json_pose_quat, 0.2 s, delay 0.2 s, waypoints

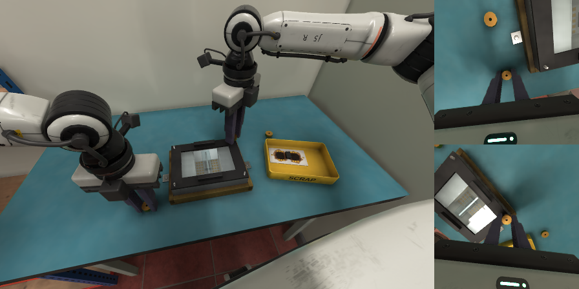R 448 -194 74, 0 0 -100, 52 -85 0, 23. L 358 72 14, 0 0 -100, -29 -96 0, 23. Base. Camera 144 -28 405, 64 -24 -73, -36 -93 0
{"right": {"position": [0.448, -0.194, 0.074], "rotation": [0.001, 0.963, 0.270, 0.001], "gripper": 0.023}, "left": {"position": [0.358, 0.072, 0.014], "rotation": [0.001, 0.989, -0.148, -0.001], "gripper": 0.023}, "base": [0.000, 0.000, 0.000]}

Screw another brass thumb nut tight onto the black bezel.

{"right": {"position": [0.448, -0.194, 0.073], "rotation": [0.001, 0.975, 0.221, 0.000], "gripper": 0.014}, "left": {"position": [0.358, 0.072, 0.019], "rotation": [-0.002, 0.989, -0.149, 0.000], "gripper": 0.014}, "base": [0.001, 0.000, 0.000]}
